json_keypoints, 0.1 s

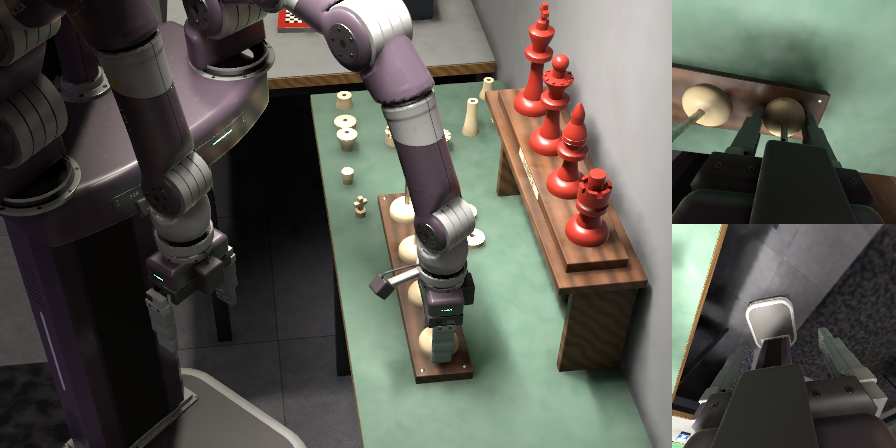R 315 -152 202, 0 0 -100, 0 -100 0, 94. L 495 137 35, 1 0 -100, 71 -70 1, 57. Base. Camera 1048 -726 1163, -49 57 -66, 77 64 -2
{"right": {"points": [315.6, -152.3, 321.7, 315.3, -95.3, 201.7, 315.4, -209.3, 201.7]}, "left": {"points": [493.9, 137.5, 154.9, 521.9, 110.3, 35.1, 467.2, 164.1, 34.7]}, "base": [0.0, 0.0, 0.000]}

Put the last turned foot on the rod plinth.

{"right": {"points": [315.6, -152.3, 321.7, 315.3, -95.4, 201.6, 315.3, -209.4, 201.7]}, "left": {"points": [493.2, 138.9, 155.0, 526.7, 106.4, 35.2, 461.1, 170.9, 34.7]}, "base": [0.1, -0.1, 0.000]}
